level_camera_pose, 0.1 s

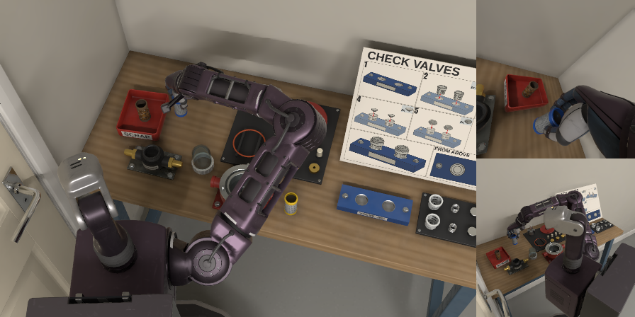R -199 1288 924, 0 100 0, -51 0 86, 24, tips 13 22 104, 18 59 105, 4 58 105, -11 54 102, -23 55 92. Base. Camera 1425, -4 86 51, 100 4 0
R450822481500600500449500586024t500500500i500500500m500500500r500500500l500500500 B500500500

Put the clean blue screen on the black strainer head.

R442819471500600500449500586009t502515496i499489497m500496499
